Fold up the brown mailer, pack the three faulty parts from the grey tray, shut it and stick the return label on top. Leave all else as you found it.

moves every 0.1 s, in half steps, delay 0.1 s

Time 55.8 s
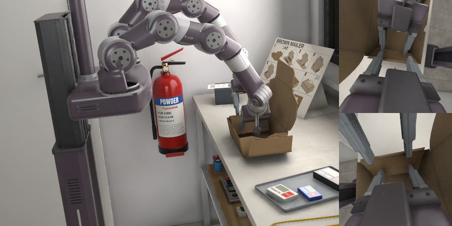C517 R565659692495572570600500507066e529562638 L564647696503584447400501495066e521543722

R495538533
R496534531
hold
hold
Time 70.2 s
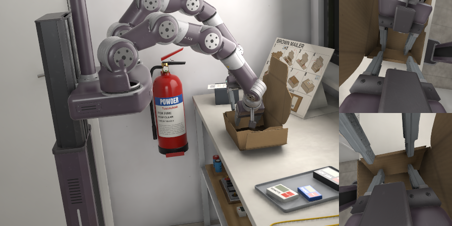C517 R562659707493573568600500510066e527564648 L562647711504587450400499490067e519542730

R498506504 L497512496498500499500
R498508508
R499510511 L497512496498500499500
R499510511
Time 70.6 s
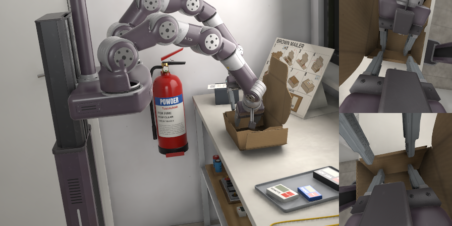C517 R562660707493573568600500510066e526565648 L562647711504586449400499490067e519542730

R498510513 L498512495498500499500
R500498500500500500500 L500500500500500500500
R500494496
L499500497
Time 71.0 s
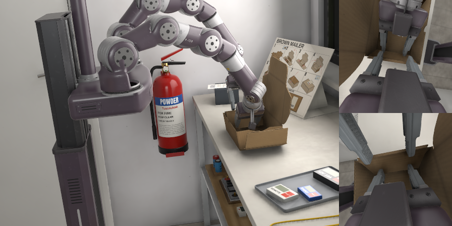C517 R563661708493573568600501510066e526566649 L562646712504586449400499490067e519542730

hold
hold
hold
R497498501501500498500 L498506495
L497508492499500497500
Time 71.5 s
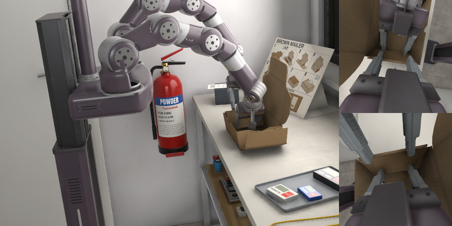C517 R563661708493573568600500510066e526565648 L562646712504586449400499490067e519541730

L497512492
R501500503 L497514492
R500500504
R498500508
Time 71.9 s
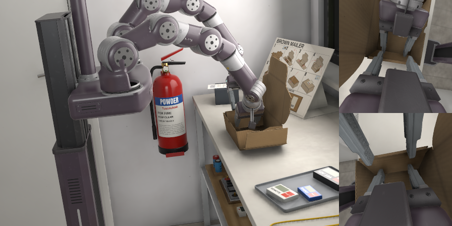C517 R563660708493573568599500510066e526565648 L563646711505586449400500490067e519542730

R498498508
R500498509
R500498509
R498500508
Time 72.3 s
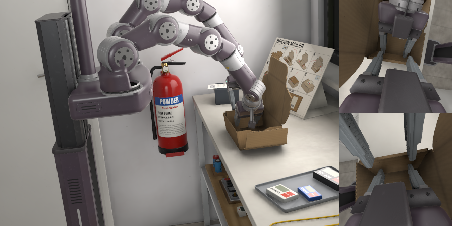C517 R562660709493573568600500510066e526566649 L563646711505586449400500491067e519542730

R498498508
hold
hold
hold
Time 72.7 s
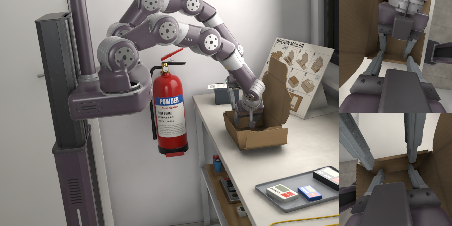C517 R562660710493573568600500510066e526565650 L562647711505586449400500491067e519542730

R499500506
R498500508
R498500508
R498500508
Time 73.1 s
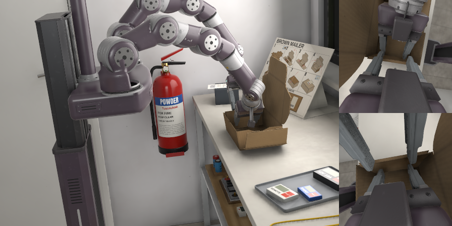C517 R562660711493573568600500510066e526566650 L562647711504586449400500491067e519542730

hold
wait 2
R499498506
R498498508
R497498510
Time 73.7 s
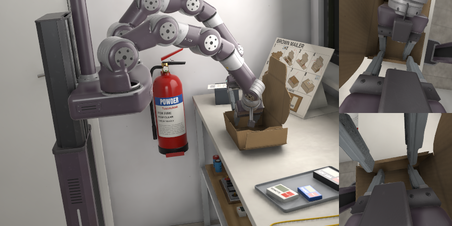C517 R562660711493573568600500510066e526566650 L562647711504586449400500491067e519542730

R498500513
R498500513
hold
hold
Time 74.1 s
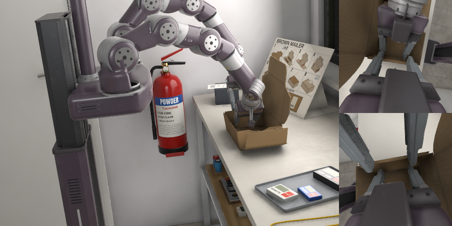C517 R562660711493574567600500510066e526566650 L562647711504586449400500490067e519542730

R498498513503500499500 L498516490517498502500
L498518490537498502500
R499500511 L496522489547500503500
L496524489549500504500
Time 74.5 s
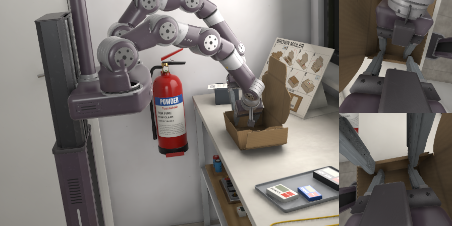C517 R562660712493573568599499510066e526566651 L563647711503594466401500490067e519539726

R500504509 L495526491545500504500
L495526491538500503500
L496528494528500503500
L496528494517500502500
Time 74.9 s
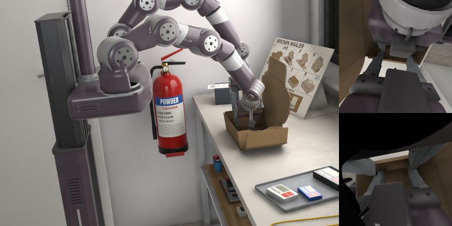C517 R562660712493574567599499510066e526566651 L563648711500600499401500490067e521535713

R499502511
L496526494498500499500
hold
hold
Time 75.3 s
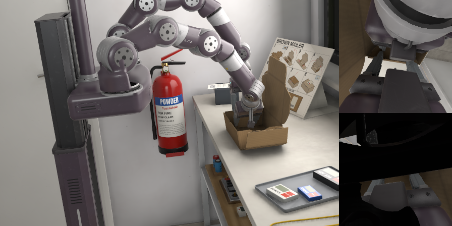C517 R562661712493573568599499510066e526567651 L563648711499600506401500490067e522536710

L496528494
hold
L496530494
L496532494
hold
hold
R502500510
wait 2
R502502510 L496534494
R502504510 L496534496
R501504512
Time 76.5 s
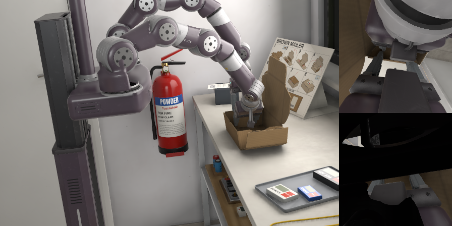C517 R562661712493573568599499510066e526567651 L563648711499600506401500490067e522536709

L496536496
R503502513
hold
hold
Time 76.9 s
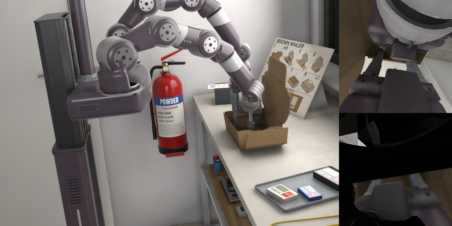C517 R562661712493573568599499510066e526568651 L563648711499600506401500490067e522536710

hold
R504502511 L496532496
R504506511 L496530496
R505508509 L496528496492500498500
R502510510 L495526497490500497500
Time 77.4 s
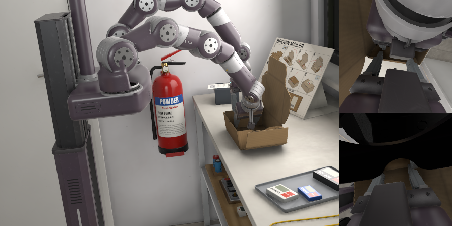C517 R562662712493573568599499510066e526568651 L563648711499600506401500490067e522536710

R500510509 L495524497
R500508509
R500506509
R500506509
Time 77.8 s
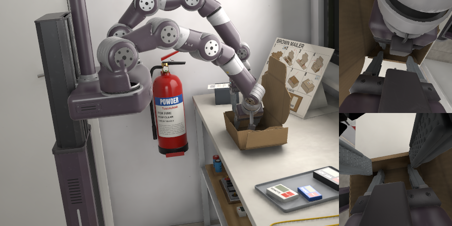C517 R562664712493573568599499510066e526570651 L563648711499600504401500490067e521535710

L495520497487500498500
R500504509 L495514497479500497500
L494508499473500496500
L493502501469498496500
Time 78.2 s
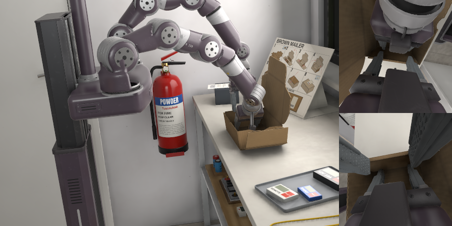C517 R563665712493573568599499510066e526571650 L563648711500600495400500490067e521535713

L494496508460498496500
L496490512452500494500
L500492513448500492500
L500494509452500494500
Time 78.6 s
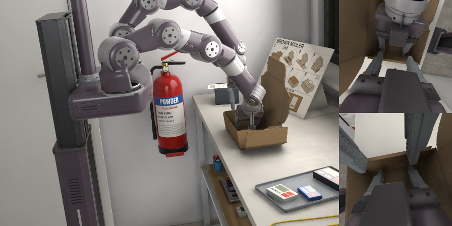C517 R563665713493573568599500510066e526571651 L562647713503594467400500490067e519536723

L498498504469500496500
hold
hold
hold
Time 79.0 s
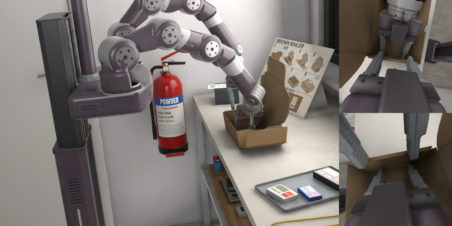C517 R563665713493573568599500510066e526571651 L562646714505586450400500490067e519541731

hold
hold
hold
L496498498
hold
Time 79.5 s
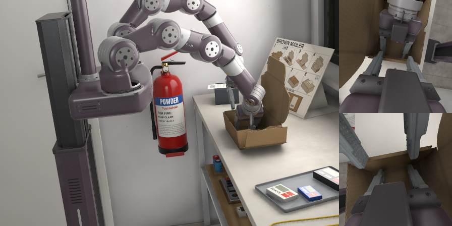C517 R563665713493573568599500510066e526571651 L562646714505586450400500490067e519541731

hold
L498500499
hold
L499500502506500501500
L496500507517498502500
L496502507523498503500
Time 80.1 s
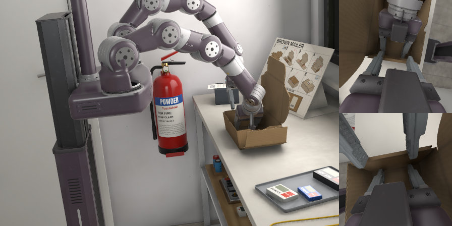C517 R563665713493573568599500510066e526571651 L562646714505587451400500490067e519540731

L497508501523500503500
L499510497517500502500
L501510494
R498498499 L500510496503500499500
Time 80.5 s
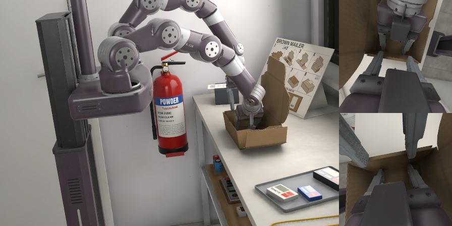C517 R563665713493573568599500510066e526571651 L562648715504594465401500489067e519538727

R498490495
R501480489
R501478480
R502482483
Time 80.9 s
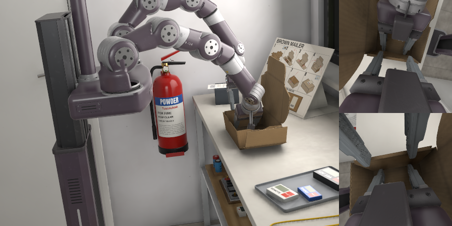C517 R562663712494573568599499510066e526569650 L562648715503594466401499490067e520538726

R500490491
hold
hold
hold
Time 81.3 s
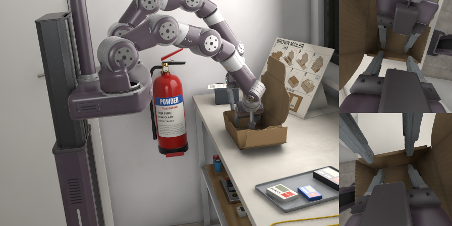C517 R562660710494573568600499510066e526566649 L562648715503594466401499490067e520538726

hold
hold
R501498498
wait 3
R503460468487500498500
R506420438472500497500
R506402420455500496500
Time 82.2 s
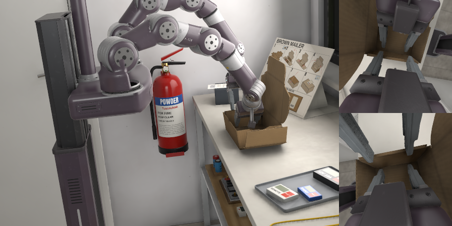C517 R563658707494575566599499510066e526562649 L562648715503594466401499490067e519538726

R503408417442500496508
R507428405435500497500
R512452390435500497514
R515480378440500495500
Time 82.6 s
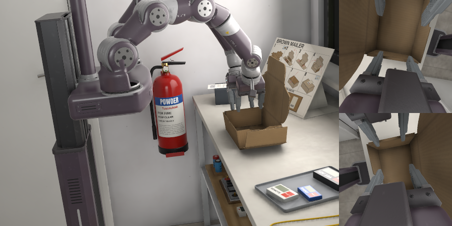C517 R564639690497594535600499510074e522536648 L562648715503594466401499490067e520538726

R516502376449500495500
R514534395468500497500
R510560420
R505556453
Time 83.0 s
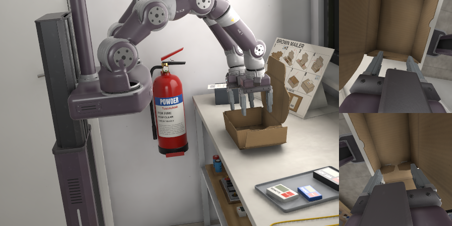C517 R568640667500600502599500510082e523533645 L562648715503594466401499490067e520538726

R500534482
R499520497
R500516500498500499500
R500514500
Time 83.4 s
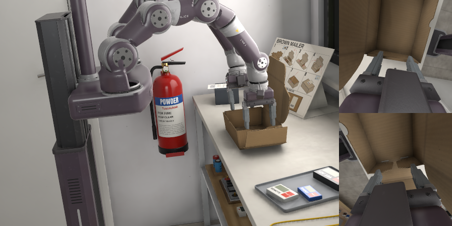C517 R569648661500600501599500510082e526539643 L562648715503594466401499490067e520538726

R498510499500500500493
R496512498
R496514498500500500494
hold
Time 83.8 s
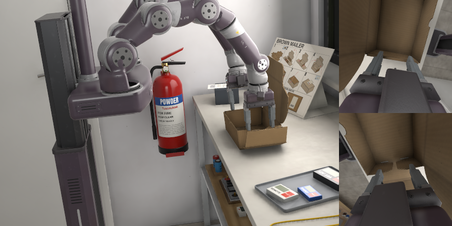C517 R569649661500600501599500510075e526540643 L562648715503594466401499490067e520538726

R496514498
R496514498500500500500
hold
hold
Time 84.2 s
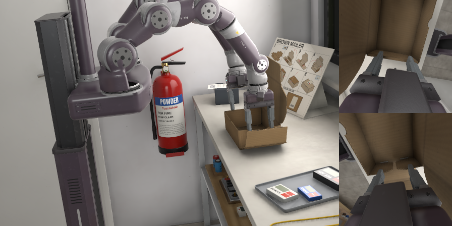C517 R569650661501600500599499510068e526540643 L562648715503594466401499490067e520538726

L500512496515500501500
L500516496530500502500
L498518495538500503500
L500520496538500503500
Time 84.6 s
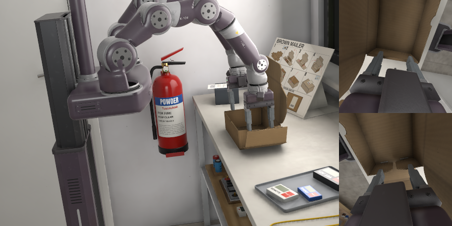C517 R569650661501600500599499510068e526540643 L562648715502598479401500489067e520536722

L500522496532500503500
L499526497524500501500
L499526497515500501500
L499528497507500499500
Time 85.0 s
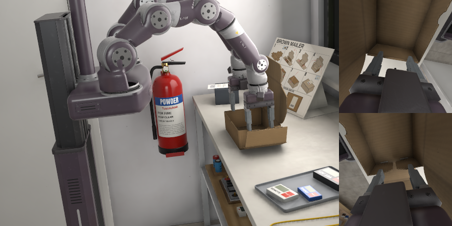C517 R569650661501600501599499510068e526540643 L562648715500600501401500489067e521535714

hold
hold
R495468488 L499524497
R495424478504500502500 L498520499
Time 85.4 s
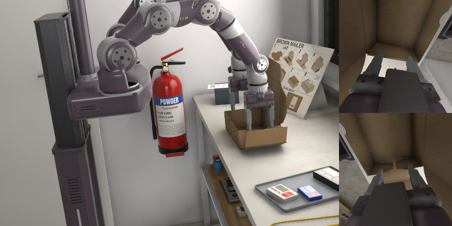C517 R568650661501600500599499510069e526540643 L562648715499600504401500489067e522535712

R503404457515500501500 L496520498
R502422432525500503497
R508458408531500504500
R509492395534500503500
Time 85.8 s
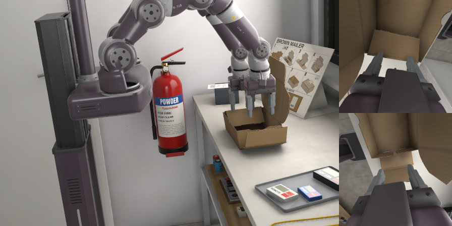C517 R569633650500599513599499510066e523527634 L562648715499600504401500489067e521535712

R512512390534500503500
R510516398530500503500
R508512435520500501500
R503504477
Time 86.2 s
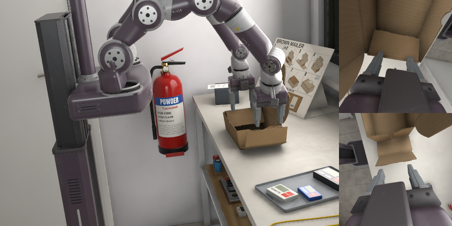C517 R571635629497594535600500510066e526529613 L562648715499600504401500489067e521535713

R500500500500500500500
L498520499498500499500
R499500502
hold
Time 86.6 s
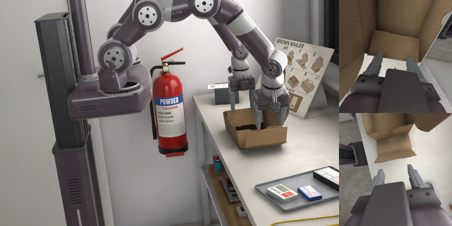C517 R571635628497593536599499510066e526531610 L562648715499600504401499489067e521535712

hold
hold
hold
R503502504
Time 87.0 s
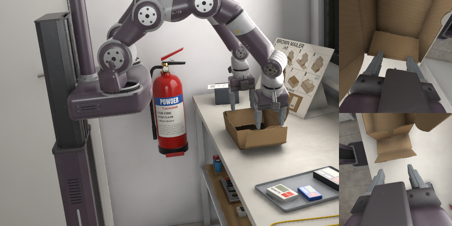C517 R571635628497593536599499510066e526531610 L562648715499600504401500489067e521535712

hold
hold
hold
hold
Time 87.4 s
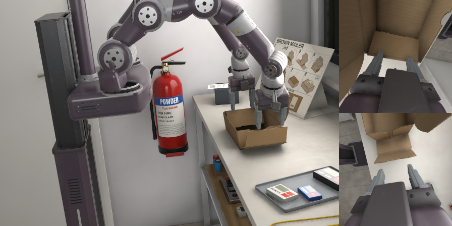C517 R571635628497593536599499510066e526531611 L562648715499600504401500489067e521535712

hold
R500500500
hold
hold
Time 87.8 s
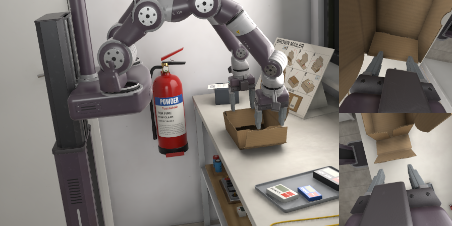C517 R571635628497593536599499510066e526531611 L562648715499600504401500490067e521535712

hold
hold
hold
hold
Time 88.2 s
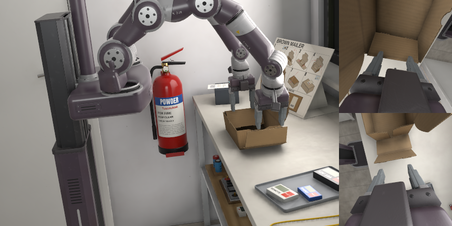C517 R571635628497593536599499510066e526531611 L562648715499600504401500490067e521535712

hold
hold
hold
hold
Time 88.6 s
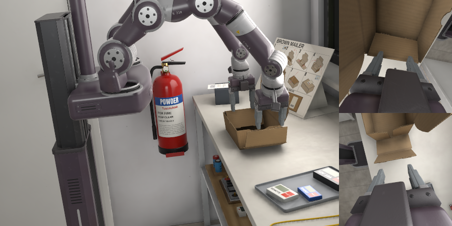C517 R571635628497593536599499510066e526531611 L562648715499600504401500490067e521535712

hold
hold
hold
hold
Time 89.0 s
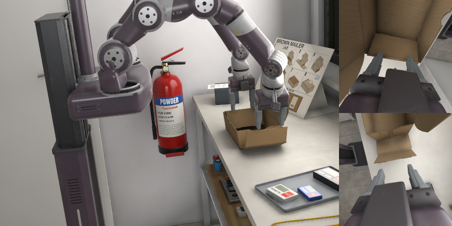C517 R571635628497593536599499510066e526531611 L562648715499600504401500490067e521535712

hold
hold
hold
hold
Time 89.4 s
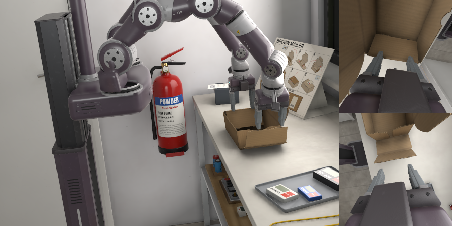C517 R571636628497593536599499510066e526531611 L562648715499600504401500490067e521535712

hold
hold
hold
hold
